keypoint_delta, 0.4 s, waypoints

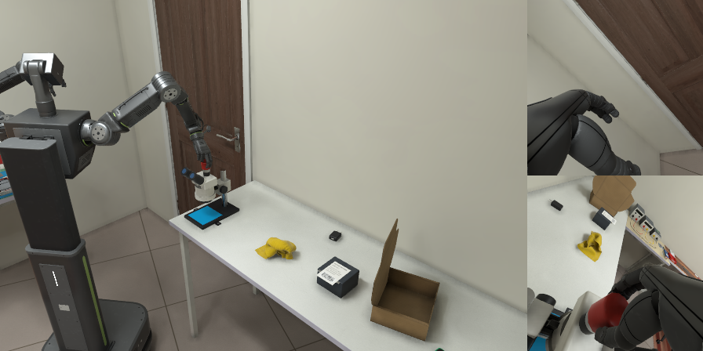R -270 868 1743, -1 100 0, 52 0 -85, 36, tips 13 14 105, 21 63 105, 5 63 105, -8 34 48, -18 35 44. L -1019 605 2047, 11 94 32, -28 34 -90, 64, tips 12 -1 105, 20 -78 105, 5 -78 106, -8 -33 55, -18 -33 49. Base. Camera 1156, 0 47 88, 100 0 0

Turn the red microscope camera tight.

R501500500544500494457500511t502527493i498488498m500488496r500500500l500500500 L500500500498501495501498503t500500500i500500500m500500500l500500500 B500500500
